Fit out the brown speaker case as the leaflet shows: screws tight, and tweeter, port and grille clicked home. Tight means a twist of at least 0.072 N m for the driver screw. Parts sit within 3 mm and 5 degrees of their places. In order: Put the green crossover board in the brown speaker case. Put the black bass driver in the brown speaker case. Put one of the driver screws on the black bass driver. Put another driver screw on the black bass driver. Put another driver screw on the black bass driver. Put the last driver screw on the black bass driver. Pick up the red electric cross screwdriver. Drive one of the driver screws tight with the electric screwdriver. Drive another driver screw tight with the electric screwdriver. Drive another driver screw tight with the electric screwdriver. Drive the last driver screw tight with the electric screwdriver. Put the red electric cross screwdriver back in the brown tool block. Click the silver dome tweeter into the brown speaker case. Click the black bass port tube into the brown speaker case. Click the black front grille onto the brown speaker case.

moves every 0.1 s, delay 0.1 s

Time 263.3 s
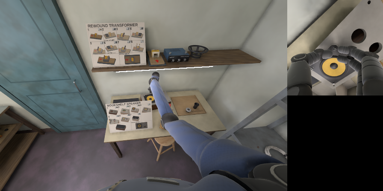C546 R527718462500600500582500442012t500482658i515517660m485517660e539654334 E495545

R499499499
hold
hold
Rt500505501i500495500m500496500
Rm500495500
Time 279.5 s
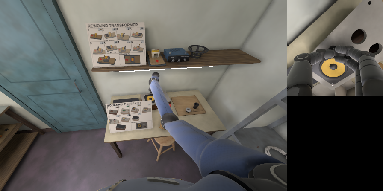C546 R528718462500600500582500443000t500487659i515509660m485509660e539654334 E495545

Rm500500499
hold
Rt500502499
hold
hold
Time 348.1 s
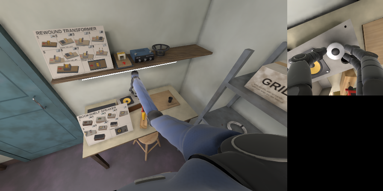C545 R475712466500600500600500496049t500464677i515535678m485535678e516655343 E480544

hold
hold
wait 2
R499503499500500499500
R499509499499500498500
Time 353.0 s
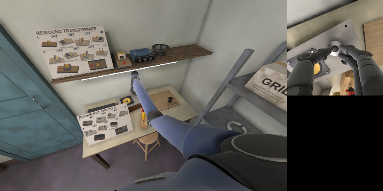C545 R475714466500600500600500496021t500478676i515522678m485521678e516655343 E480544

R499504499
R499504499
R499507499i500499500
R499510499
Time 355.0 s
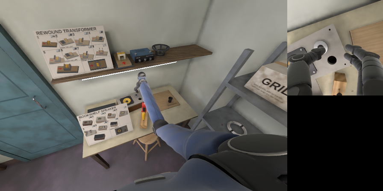C545 R492708467495598521600505500058t500459677i515539678m485540678e526667332 E480544

R550500500516497499500e528524469
R552501501513497499500e525518474
R551504501509498498500e521512482
R551506502505498496500
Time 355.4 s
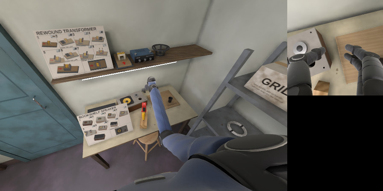C545 R514708468494591540600504505058t500459677i515540678m485540678e537678318 E480544

R549509502502498495500
R549511501500497495500
R550511498497497496500
R549508494493498496500
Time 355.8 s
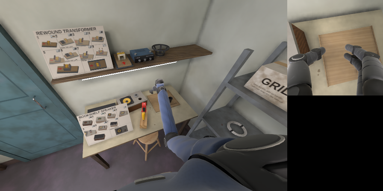C545 R537713469498591542600497510058t500459677i515540678m485540678e545680314 E480544

R549503492488498496500
R549498492485498497500
R546496492483498498500
R541495492483498499500
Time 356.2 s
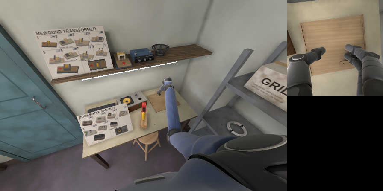C545 R558715465501597525599496514058t500459677i515540678m485540678e550677320 E480544

R538495493484498499500
R536497493485498500500
R530499493489499501500
R519504495
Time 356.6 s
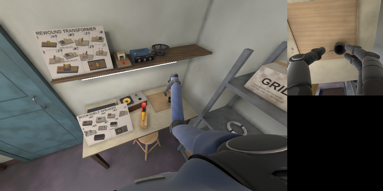C545 R575714462500600503598500517058t500459677i515540678m485540678e556669331 E480544

R510504497
hold
R500498498500500499500
hold
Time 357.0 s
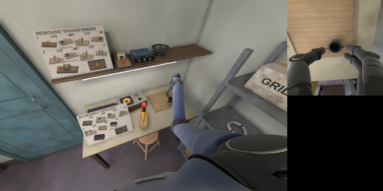C545 R579716461499600500598501518058t500459677i515540678m485540678e558668333 E480544

hold
hold
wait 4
R499506499
R499515499
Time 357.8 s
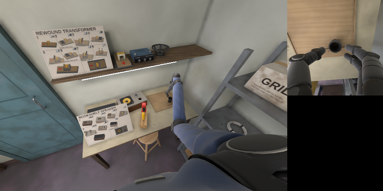C545 R579716461500600500598500518058t500459677i515540678m485540678e558668333 E480544

R499518498
R499516499
R499512499
R499509498
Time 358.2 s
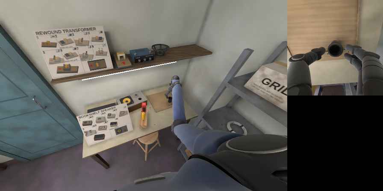C545 R578725461500600500598500518058t500459677i515540678m485540678e559668332 E480544

hold
hold
R500498499
hold
Rt500504500i500496500m500496500
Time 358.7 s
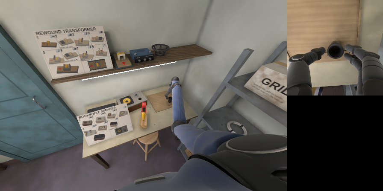C545 R578727461500600500598500518058t500459677i515540678m485540678e559669331 E480544

Rt500512500i500488500m500488500
Rt500512500i500488500
Rt500512500i500488500m500488500
Rt500501499i500500499m500500499
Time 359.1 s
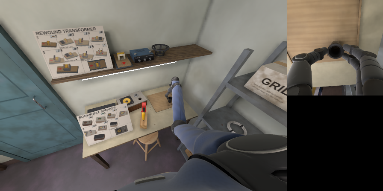C545 R579727461500600500598500518043t500466677i515532679m485532678e559669331 E480544

Rt500505498i500498499m500498499
Rt500509497i500495498m500496498
Rt500509497i500494498m500494498
Rt500510497i500492498m500492498
hold
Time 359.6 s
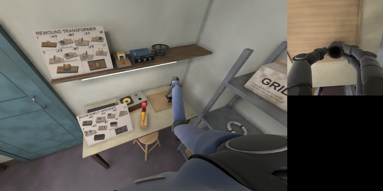C545 R579727461500600500598500518042t500467676i515532678m485532678e559669331 E480544

hold
R499490498
R497481498
R490478499501500500500
R480479499502500500500
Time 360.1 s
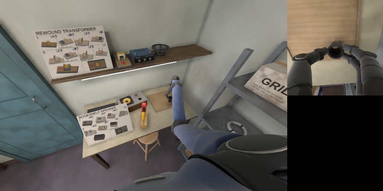C545 R578723461500600500598500518042t500467676i515532678m485532678e558669331 E480544

R468476499504500499500
R460472500505500499500
R455470498505501500500
R454470496505501501500e478502497
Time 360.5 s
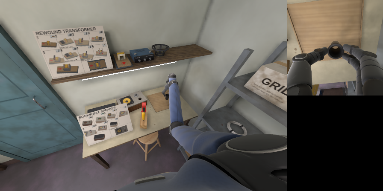C545 R565713461501600506598498517042t500467676i515532678m485532678e553671329 E480544

R452476493504501501500
R449485491502501501500
R446492490501500502500
R446494491500500502500
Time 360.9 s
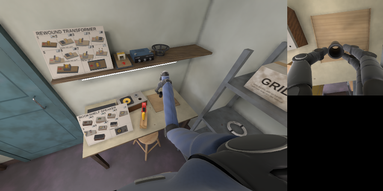C545 R544704459500599512599498515042t500468676i515532678m485532678e545673326 E480544

R446496491499501501500
R444497492498501501500
R445497493497501501500
R444497493495501501500
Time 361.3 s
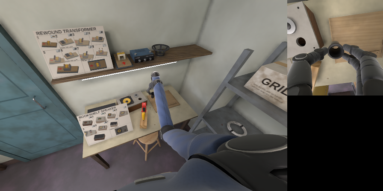C545 R521703456499599511599499515042t500468676i515532678m485532678e537674325 E480544

R446498493494501500500
R449497495494500500500
R459498495495500500500
R470498496497500500500
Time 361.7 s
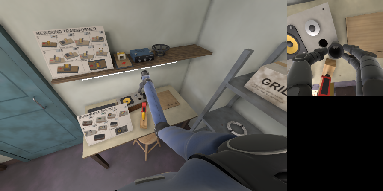C545 R497703454500600503599500513042t500468676i515532678m485532678e528669329 E480544

R482498497
R489497498500500500500
R493498498
R493498498
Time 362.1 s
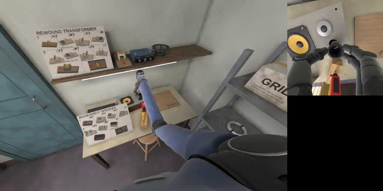C545 R488702453500600500599500513042t500468676i515532678m485532678e524667331 E480544

hold
hold
hold
hold
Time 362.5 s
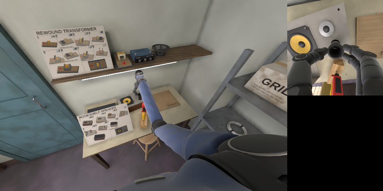C545 R487702453500600500599500513042t500468676i515532678m485532678e524667331 E480544

hold
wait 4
R498504500501500499500
R498511501502500498500
R499516500
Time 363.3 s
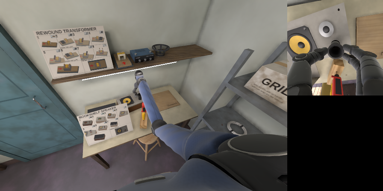C545 R486704453501600501599499513042t500468676i515532678m485532678e524667331 E480544

R500518499
R499520499
R499519499
R499514499
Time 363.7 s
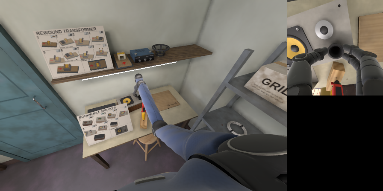C545 R486713453502600501599498513042t500468676i515532678m485532678e525668330 E480544

R500510498
R500504499
R499500499501500500500
hold
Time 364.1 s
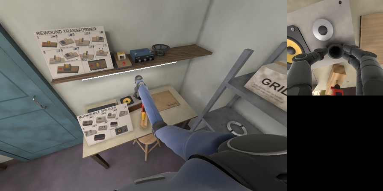C545 R486717454501600501599498513042t500468676i515532678m485532678e525668330 E480544

hold
R499499499
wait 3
Rt500507499m500493499
Rt500503499i500497499m500497499
Rt500499500i500501500m500501500
R500500499t500498500i500502500m500502500
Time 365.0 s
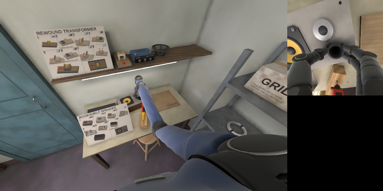C545 R486717454501600502599498513043t500467676i515532678m485533678e525669329 E480544

Rt500497500i500503500m500503500
Rt500496500i500504500m500504500
Rt500496500
Rt500495500m500503500
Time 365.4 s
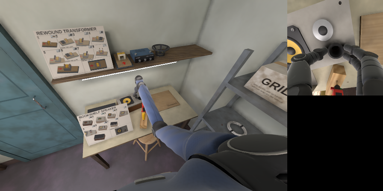C545 R486717454501600502599498513048t500465675i515536678m485536678e525669329 E480544

Rm500503500
R499499498t500496501
R499498498
R499493498
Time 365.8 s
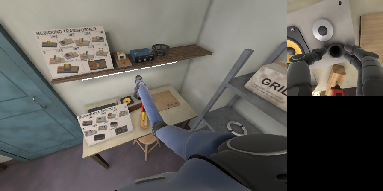C545 R486717454502600502599498513053t500462675i515537678m485538677e525668329 E480544

R499487499m500499500
R500488499
hold
hold
